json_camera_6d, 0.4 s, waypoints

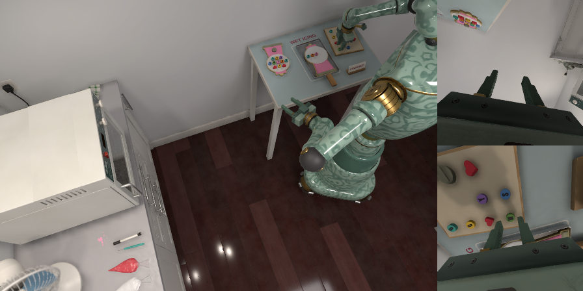R 695 -571 1733, 7 42 90, 23 88 -42, 32. L 334 -200 1453, -61 -59 54, -77 60 -22, 52. Base. Camera 1428, -8 -42 -91
{"right": {"position": [0.695, -0.571, 1.733], "rotation": [0.971, -0.235, 0.034, 0.227, 0.876, -0.425], "gripper": 0.032}, "left": {"position": [0.334, -0.200, 1.453], "rotation": [0.196, 0.543, 0.816, -0.769, 0.602, -0.216], "gripper": 0.052}, "base": [0.000, 0.000, 0.000]}

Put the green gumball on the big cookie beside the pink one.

{"right": {"position": [0.701, -0.572, 1.736], "rotation": [0.971, -0.237, 0.031, 0.227, 0.876, -0.427], "gripper": 0.032}, "left": {"position": [0.334, -0.200, 1.453], "rotation": [0.197, 0.543, 0.816, -0.769, 0.602, -0.215], "gripper": 0.052}, "base": [0.000, 0.000, 0.000]}
